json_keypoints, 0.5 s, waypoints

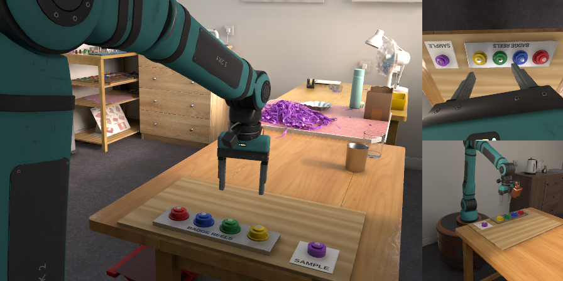R 629 -173 139, 0 0 -100, 0 100 0, 80. Camera -244 -292 508, 94 21 -29, 22 -97 3
{"arm": {"points": [629.0, -173.5, 258.7, 629.2, -223.2, 138.7, 629.1, -123.4, 138.8]}}

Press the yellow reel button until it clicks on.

{"arm": {"points": [631.7, -155.6, 270.8, 631.8, -205.2, 150.6, 631.7, -105.4, 150.9]}}
